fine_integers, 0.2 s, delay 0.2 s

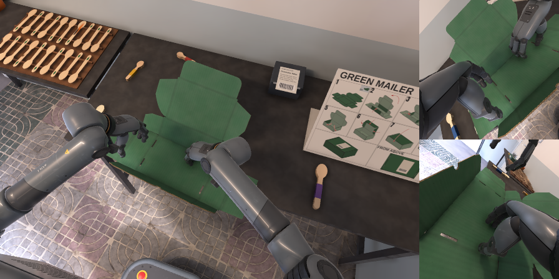R 541 -41 799, 0 0 -100, 23 97 0, 49, tips 17 14 123, 26 79 125, 6 80 124, -16 80 121. L 504 165 896, -16 1 -99, -94 32 15, 63, tips 17 -2 124, 27 -81 125, 6 -83 125, -16 -82 121. Base. Camera 210 -183 1659, 45 15 -88, 32 -95 0
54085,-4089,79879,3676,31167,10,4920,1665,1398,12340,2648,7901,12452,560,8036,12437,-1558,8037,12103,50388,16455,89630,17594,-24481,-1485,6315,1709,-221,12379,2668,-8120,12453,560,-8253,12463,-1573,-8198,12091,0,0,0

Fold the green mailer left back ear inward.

53909,-4547,78763,3660,31238,-98,5279,1665,1108,12338,2646,7990,12460,560,8137,12474,-1601,8015,12102,57291,22849,86832,18551,-23675,-2059,5334,1660,-794,12379,2657,-8000,12551,560,-7943,12466,-1593,-8017,12097,6,0,5
